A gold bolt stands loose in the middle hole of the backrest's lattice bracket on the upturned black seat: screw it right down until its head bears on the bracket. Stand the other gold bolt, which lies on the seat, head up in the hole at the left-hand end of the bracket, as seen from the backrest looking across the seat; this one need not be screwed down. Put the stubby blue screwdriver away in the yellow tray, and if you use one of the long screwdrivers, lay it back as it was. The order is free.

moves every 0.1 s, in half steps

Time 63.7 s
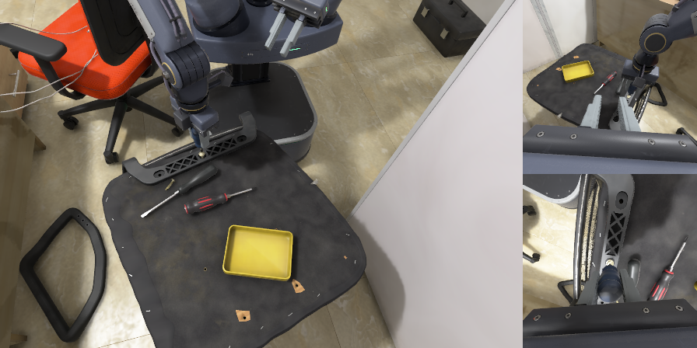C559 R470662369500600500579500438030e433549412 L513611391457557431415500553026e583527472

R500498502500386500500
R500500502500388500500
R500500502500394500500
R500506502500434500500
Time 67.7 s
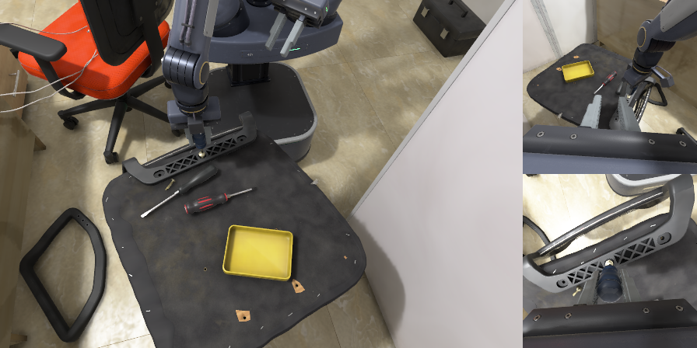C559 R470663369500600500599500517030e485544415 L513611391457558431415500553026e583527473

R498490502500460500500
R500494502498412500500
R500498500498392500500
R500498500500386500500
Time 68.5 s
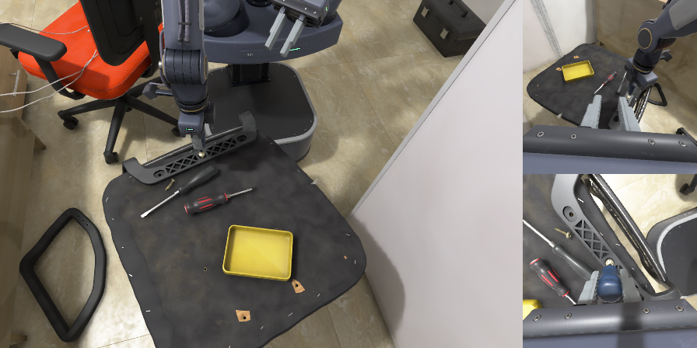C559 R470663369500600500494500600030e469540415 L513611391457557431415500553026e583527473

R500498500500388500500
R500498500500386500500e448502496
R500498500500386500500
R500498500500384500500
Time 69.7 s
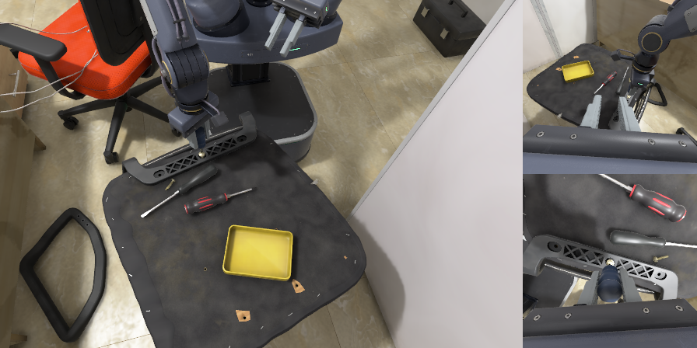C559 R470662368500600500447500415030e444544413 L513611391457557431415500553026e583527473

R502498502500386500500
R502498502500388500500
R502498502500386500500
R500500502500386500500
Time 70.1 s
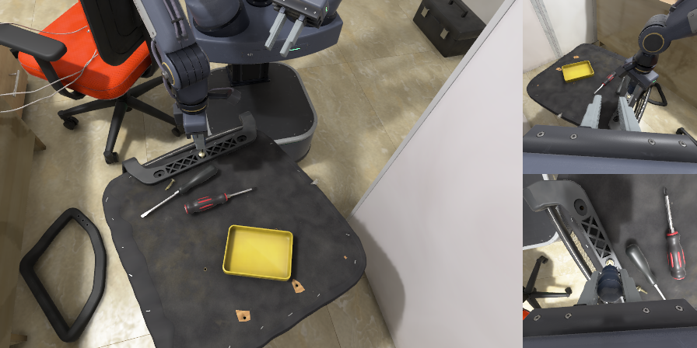C559 R470662369500600500527500404030e438547412 L513611391457557431415500553026e583527473

R500500502500384500500
R500498502498388500500
R500498502498386500500
R500498504500384500500
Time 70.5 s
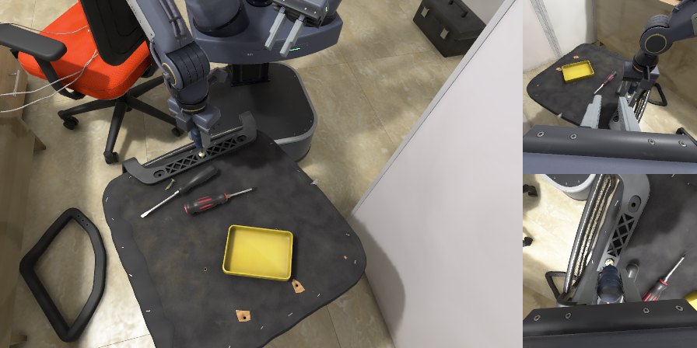C559 R470662369500600500590500456030e432550412 L513611391457557431415500553026e583527473

R500498502500386500500
R500500502500394500500
R500506502500434500500
R500510502500472500500
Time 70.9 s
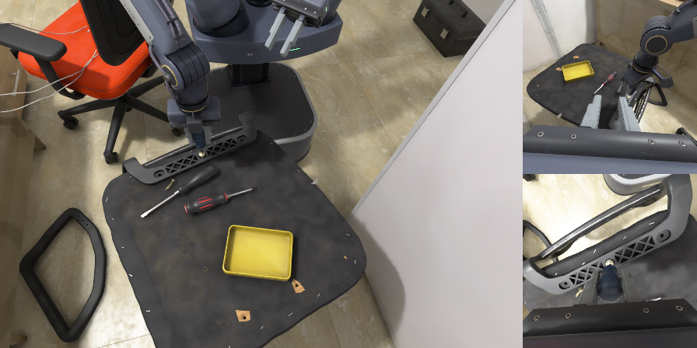C559 R470663369500600500599500515030e428553411 L513611391457557431415500553026e583527473

R500508500
hold
hold
R500504502498548500500
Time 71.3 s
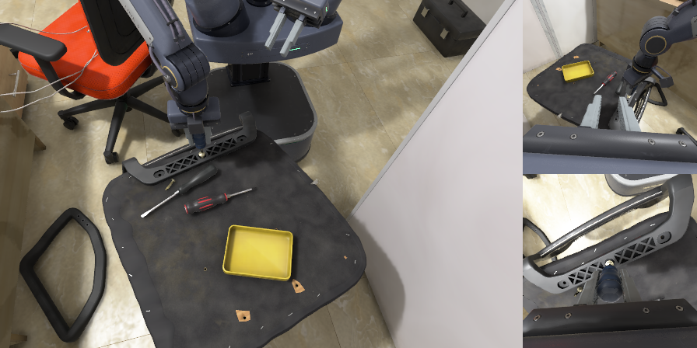C559 R470663369500600500599500514030e428554411 L513611391457557431415500553026e583527472

R500506502498594500500
R502506500500616500500
R502504500500616500500
R500504500500618500500
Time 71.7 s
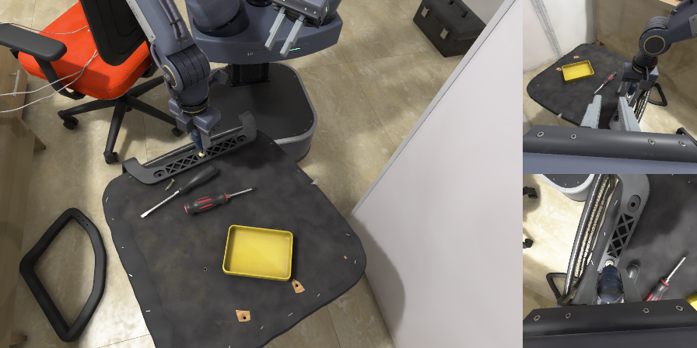C559 R470663369500600500578500437030e433550411 L513611391457558431415500553026e583527472

R500504502500616500500e524490499
R500504502500616500500
R500504502500616500500
R500504502500616500500
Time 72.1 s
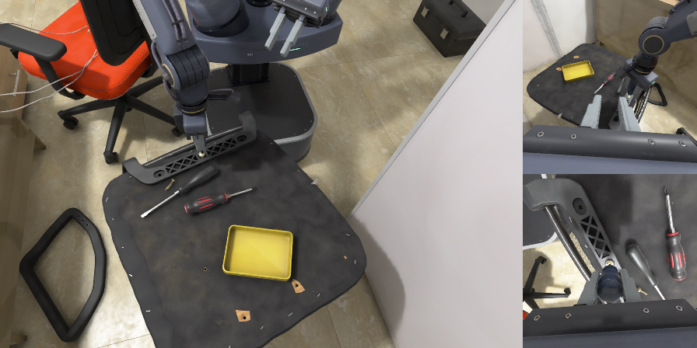C559 R470663368500600500506500400030e438547412 L513611391457557430415500553026e583528473

R500504502500618500500
R500504502500618500500
R500504502502618500500
R500504502502618500500
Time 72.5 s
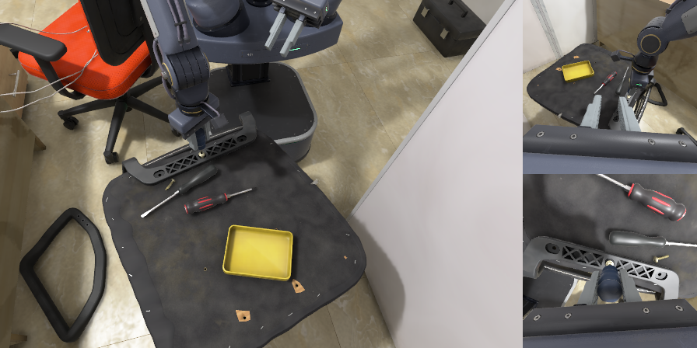C559 R470664368500600500429500429030e445545412 L513611391457557430415500553026e583528473

R500504502500616500500
R500504502500616500500
R500504502500616498500
R500504504500618498500
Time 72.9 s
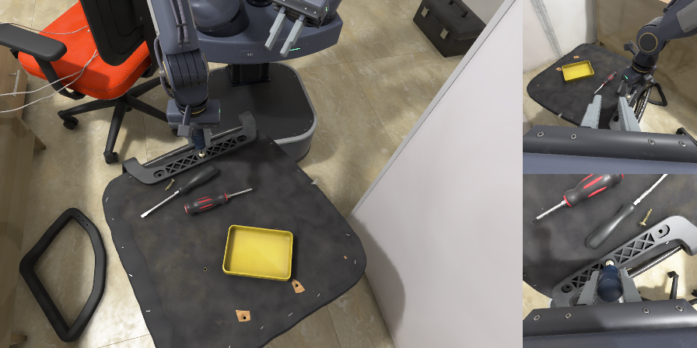C559 R470664368500600500400500506030e453543412 L513611391457557430415500553026e583528473

R502504504498618500500
R502504504500616500500
R502504502500616500500
R500504502500616498500
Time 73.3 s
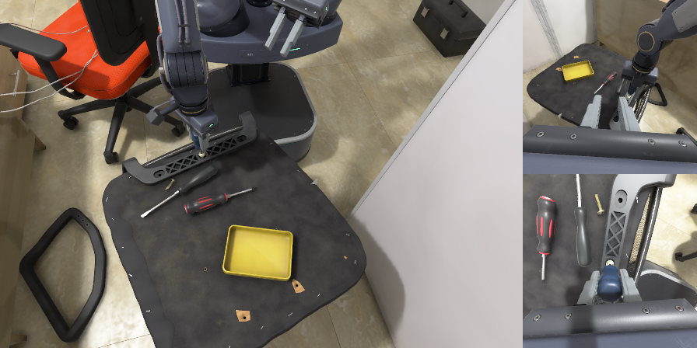C559 R470664368500600500437500578030e461541413 L513611391457557430415500553026e583528473

R500504502500616500500
R500504504500618500500
R502504504500616500500
R502504504500616500500e540504499
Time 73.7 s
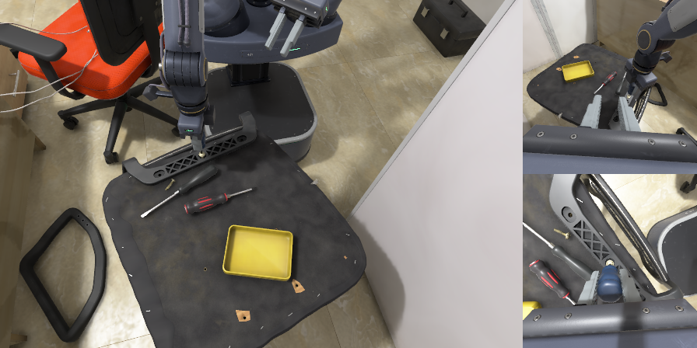C559 R470664368500600500516500599030e470541414 L513611391457557430415500553026e583528473

R502504504500618500500
R500504504500616500500
R502504504500616500500
R502506502500616500500
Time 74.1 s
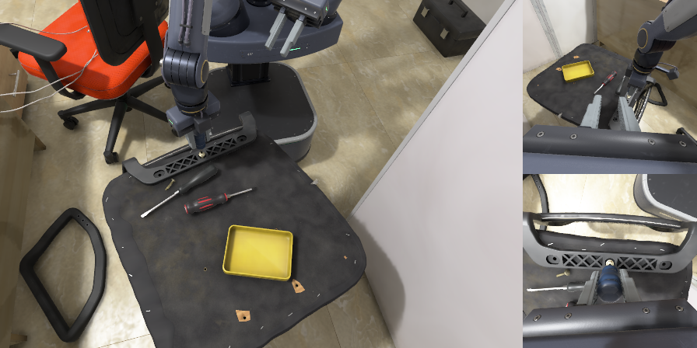C559 R470664369500600500584500554030e479542415 L513611391457557431415500553026e583527472

R502504502500608500500
R502498502500570500500
R500492502500520500500
R498490502500460500500
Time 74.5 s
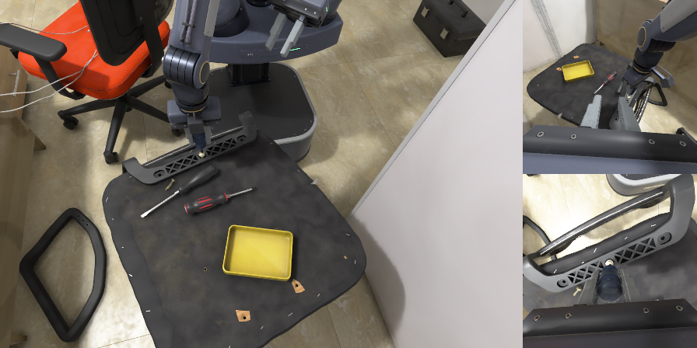C559 R470663369500600500598500522030e486544416 L513611391457557431415500553026e583527472

R500492502500412500500
R500498500500392500500
R498498500500390500500
R498498500500388500500
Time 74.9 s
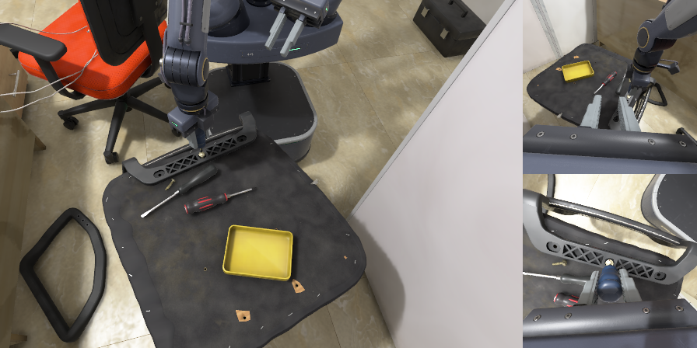C559 R470663369500600500554500584030e477541415 L513611391457557431415500553026e583527472

R500498500500388500500
R500498500500384500500
R500498500500386500500
R500498500500386500500
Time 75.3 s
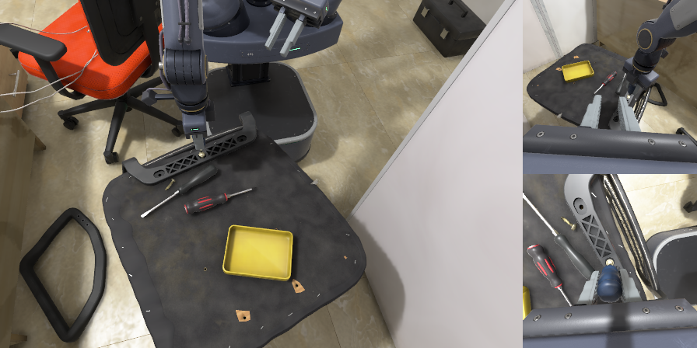C559 R470663369500600500474500596030e468540414 L513611391457557431415500553026e583527472

R500498500500384500500
R500498500500384500500
R502498502500386500500
R502498502500388500500
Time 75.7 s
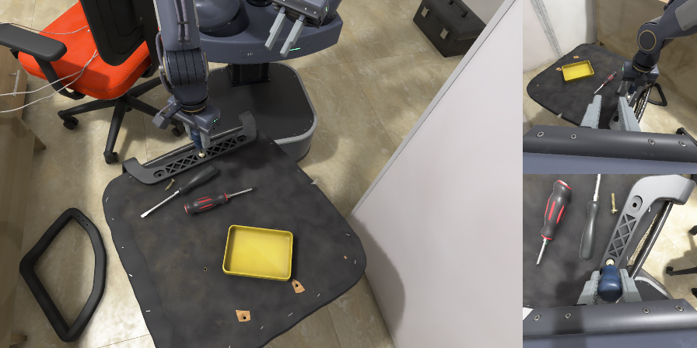C559 R470663368500600500410500544030e459541414 L513611391457557431415500553026e583527472

R500498502500388500500
R500500500500388500500
R502500500500386500500
R502498502500384500500
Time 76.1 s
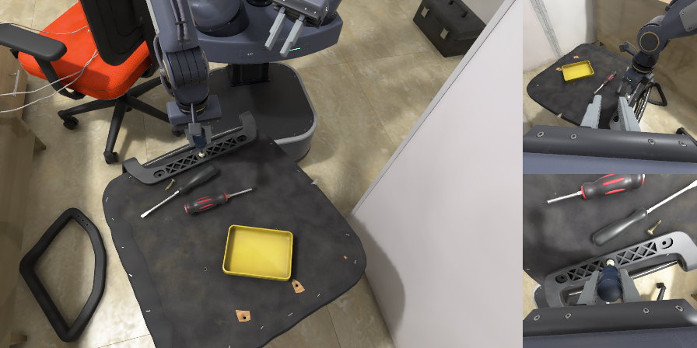C559 R470663368500600500407500464030e451542413 L513611391457557431415500553026e583527472

R502498502500386500500
R502498502500384500500
R500498502500388500500
R500498502500386500500
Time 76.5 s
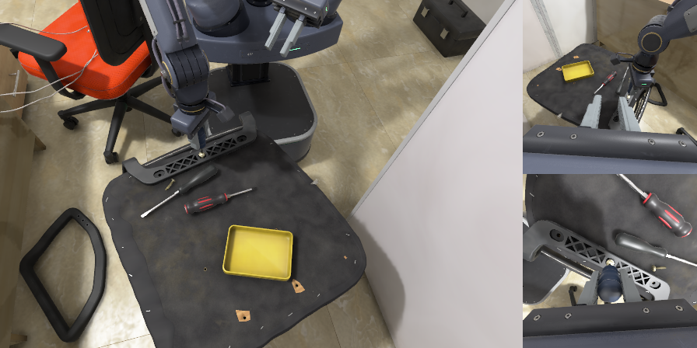C559 R470663368500600500466500406030e444544412 L513611391457557431415500553026e583527472

R500498502500386500500e464516498
R500500502500388500500
R500500502498388500500
R502498502498388500500
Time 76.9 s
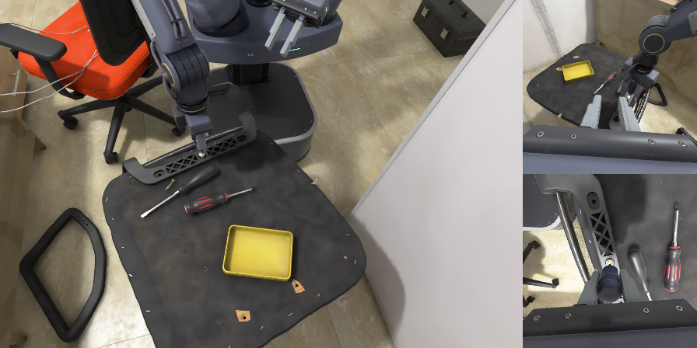C559 R470663369500600500547500412030e437548412 L513611391457558431415500553026e583528473

R502498504500386500500
R500498504500386500500
R500498502500386500500
R500498502500386500500
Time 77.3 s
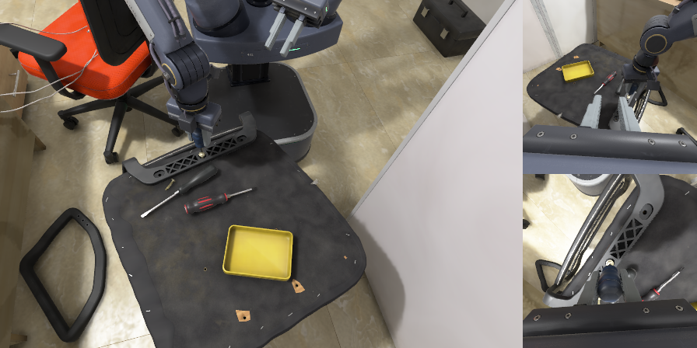C559 R470663369500600500597500476030e431551412 L513611391457557431415500553026e583527473

R500500500500392500500
R500506500500434500500
R500510502500476500500
R500508502
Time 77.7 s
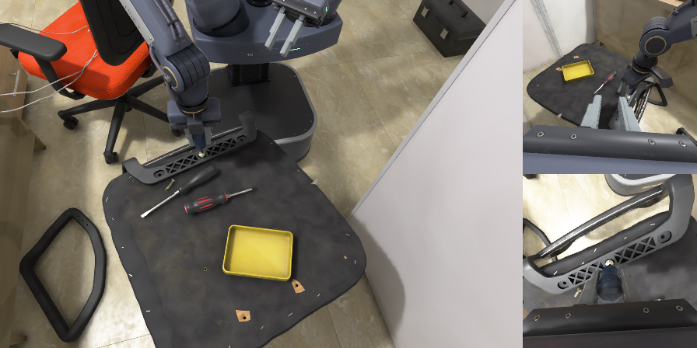C559 R470664369500600500599500516030e428554410 L513611391457557430415500553026e583527473

hold
hold
R500506502500548500500
R502506502498594500500
R502506502500616500500
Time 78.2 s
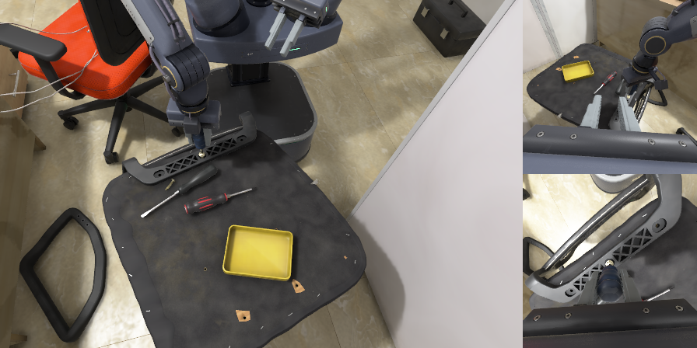C559 R470664369500600500599500485030e430552411 L513611391457557430415500553026e583527472

R502506502500618500500
R500504502500618500500
R500504502500618500500
R500504502500618500500e525490497
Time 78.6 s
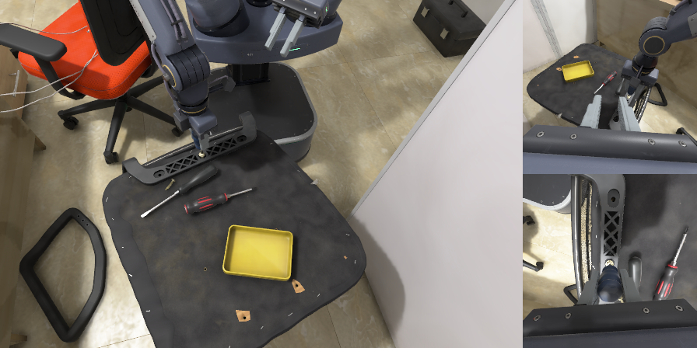C559 R470664369500600500555500416030e436549411 L513611391457558431415500553026e583528473

R500504502500618500500
R500504502500616500500
R500504502500616500500
R500504502500616500500
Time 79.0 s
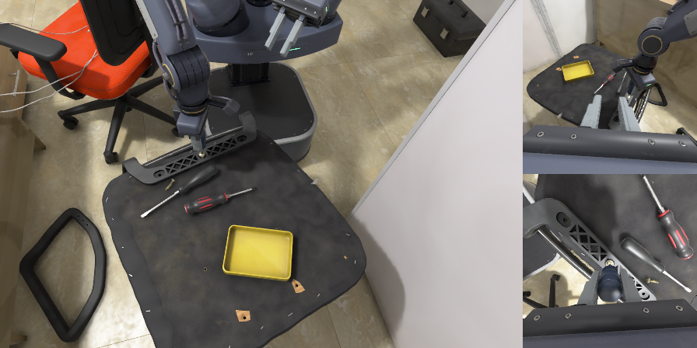C559 R470664368500600499474499403030e442546411 L513611391457557431415500553026e583527472

R500504502500618498500
R500504502500616498500
R500504502500616500500
R502504502500618500500
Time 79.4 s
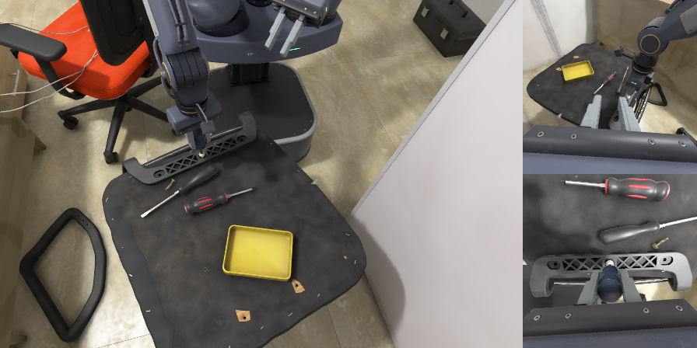C559 R470664368500600499411499454030e449543412 L513611391457557431415500553026e583527472

R500504502500618498500
R500504502500616498500
R500504502500618498500
R502504502500616500500
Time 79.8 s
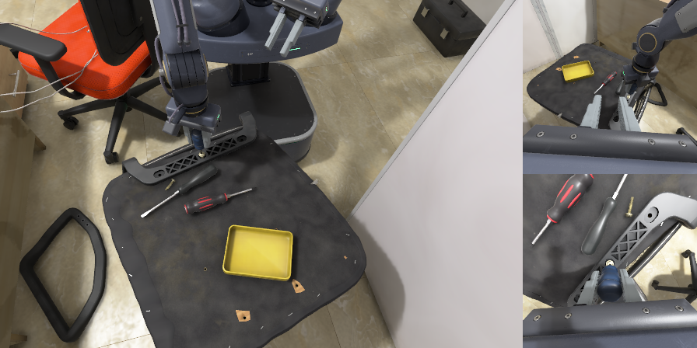C559 R470664368500600500407500536030e457542413 L513611391457557430415500553026e583527472

R502504502500616500500
R502504502500616500500
R500504502500616500500
R500504504498618500500
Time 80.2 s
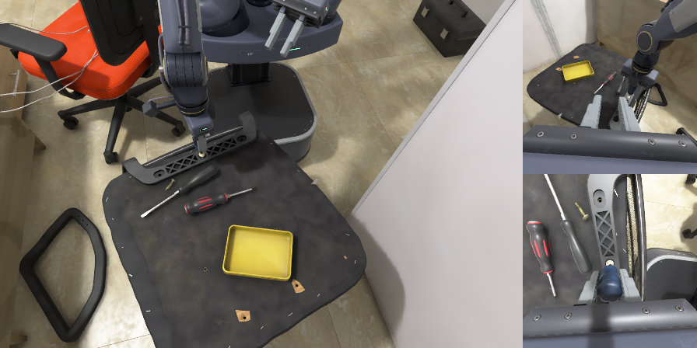C559 R470664368500600500454500589030e466541413 L513611391457557430415500553026e583527472

R500504504498618500500
R502504504500616500500
R502506502500618500500
R502506502500618500500
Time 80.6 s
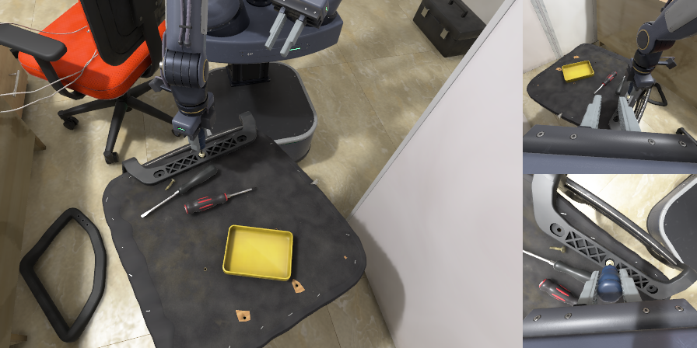C559 R470664369500600500545500589030e476542414 L513611391457557430415500553026e583527472

R502506502500618500500e546512500
R502506502500616500500
R502504502500610500500
R502498502500572500500
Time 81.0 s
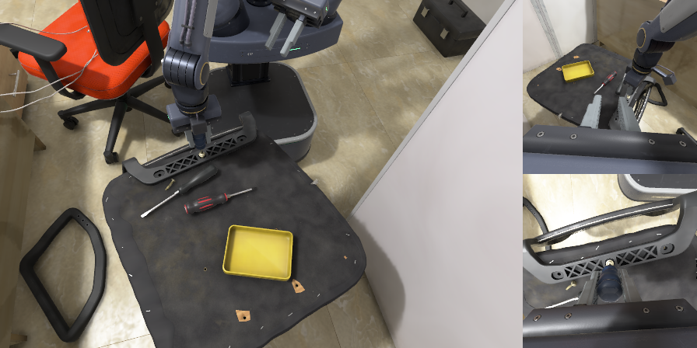C559 R470664369500600500596500528030e486544415 L513611391457557431415500553026e583527472

R500492502500520500500
R498490502500460500500
R498494502498414500500
R500498500498392500500
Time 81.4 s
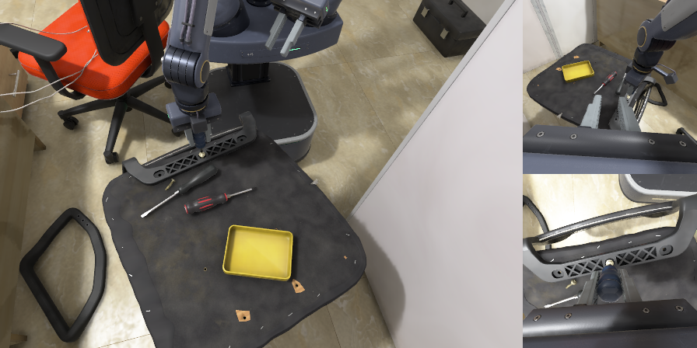C559 R470663369500600500588500547030e483542415 L513611391457557431415500553026e583527472

R500498500500388500500
R500498500500386500500
R500498500500388500500
R500498500500388500500
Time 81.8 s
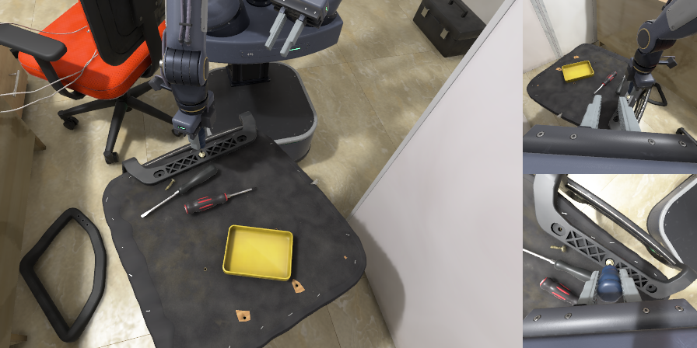C559 R470663369500600500524500597030e473541415 L513611391457557431415500553026e583527472

R500498500500388500500
R500498500500386500500
R500498500500386500500
R500498500500384500500
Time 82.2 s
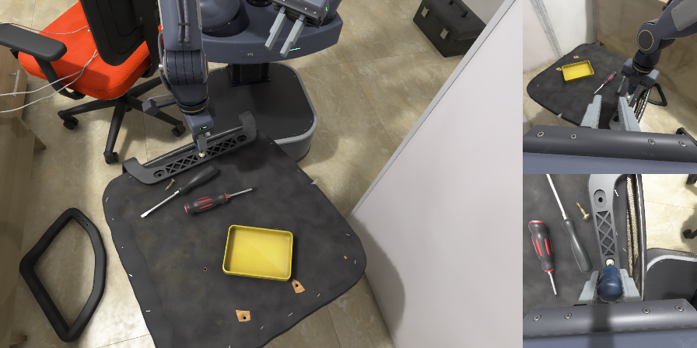C559 R470663368500600500445500584030e464540414 L513611391457557431415500553026e583527472

R500498502500384500500
R502498502500386500500
R502498502500388500500
R500498502500388500500
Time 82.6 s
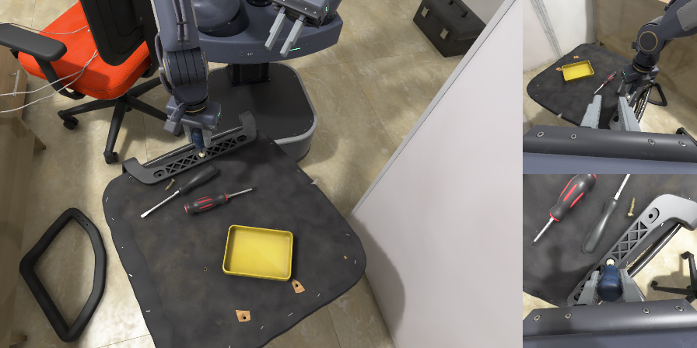C559 R470663368500600500401500514030e455541413 L513611391457557431415500553026e583527472

R500498500500386500500
R502498500500386500500
R502500502500388502500
R502500502500388502500
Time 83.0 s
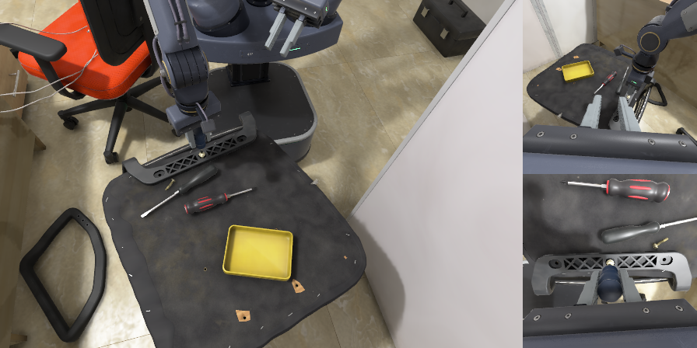C559 R470663368500600500423500436030e448543412 L513611391457557431415500553026e583527472

R502498502500386500500
R500498502500386500500
R500498502500386500500
R500498504500384500500
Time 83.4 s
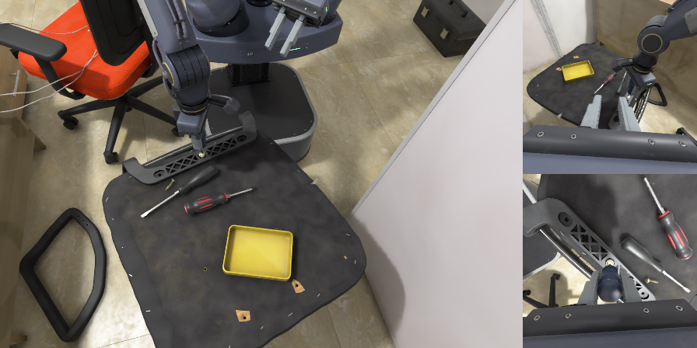C559 R470663369500600500496500400030e441546412 L513611391457557431415500553026e583527472

R500498502500386500500
R500498502500388500500
R500500502500386500500
R500500502500384500500
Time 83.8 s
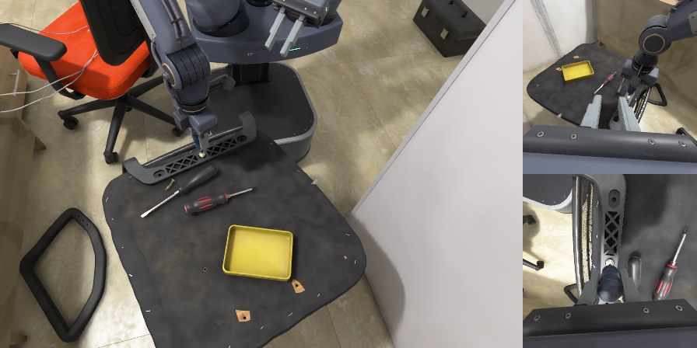C559 R470663369500600500571500430030e435549411 L513611391457557431415500553026e583527472

R500498502500386500500
R500498502500386500500e466522498
R500500502500394500500
R500506502500434500500
